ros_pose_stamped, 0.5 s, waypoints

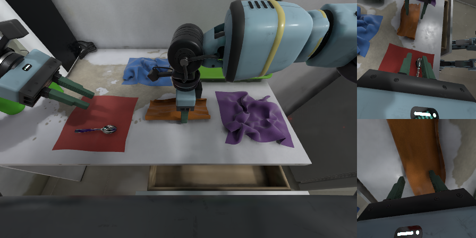R 489 -19 147, 0 -1 -100, 100 0 0, 64. L 454 238 247, 0 -70 -71, -100 0 0, 26. Base. Head 0 57. Camera 234 0 495, 54 0 -84, 0 -100 0
right_pose: {position: {x: 0.4894, y: -0.0190, z: 0.1468}, orientation: {x: 0.707, y: 0.707, z: -0.004, w: 0.001}}
right_gripper: {position: 0.0637}
left_pose: {position: {x: 0.4539, y: 0.2381, z: 0.2472}, orientation: {x: 0.656, y: -0.653, z: 0.267, w: 0.268}}
left_gripper: {position: 0.0257}
base: {forward: 0.0000, left: 0.0000, turn_left: 0.000}
head: {pan: -0.002, tilt: 1.001}

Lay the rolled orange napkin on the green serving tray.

right_pose: {position: {x: 0.4895, y: -0.0191, z: 0.1349}, orientation: {x: 0.707, y: 0.707, z: -0.004, w: 0.001}}
head: {pan: -0.004, tilt: 0.999}
